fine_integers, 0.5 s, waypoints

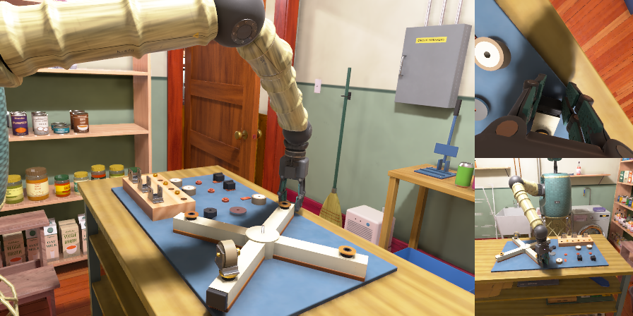R 928 -154 48, 2 1 -100, 56 -83 0, 39. Base. Camera 204 -921 449, 54 81 -25, 84 -54 5
92760,-15370,4816,-29964,-9194,-319,3861,0,0,0

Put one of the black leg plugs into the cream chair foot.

91758,-15916,4759,-29992,-9160,-66,27,-5,0,-1
